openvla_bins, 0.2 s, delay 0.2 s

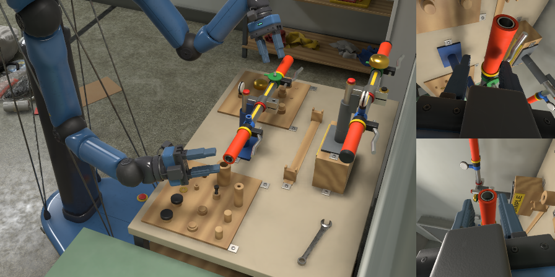R 13 56 1379, 97 -15 -18, 21 87 44, 39. L 205 -257 1698, 28 96 6, 76 -18 -62, 46. Base. Camera 1088, -1 -77 -64

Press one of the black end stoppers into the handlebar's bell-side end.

114 135 116 81 124 147 104 98 157 114 123 125 147 124 128 128 128
